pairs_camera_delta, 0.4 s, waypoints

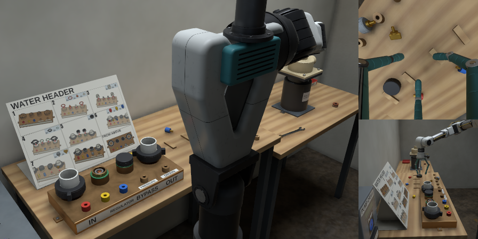R 92 7 1490, -1 89 46, -83 -27 49, 71, tips 0 -41 200, 36 21 199, -36 21 200. Base. Camera 787, 1 -88 -47

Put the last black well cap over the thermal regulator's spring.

position x=+99 y=-15 z=+108 rotation rx=+0.7 ry=-13.5 rz=-7.1 grip=-1 thumb thumb_x=+0 thumb_y=+0 thumb_z=+0 index index_x=+1 index_y=+0 index_z=+0 middle middle_x=+0 middle_y=+0 middle_z=+0 | base forward=+0 left=+0 turn_left=+0.0
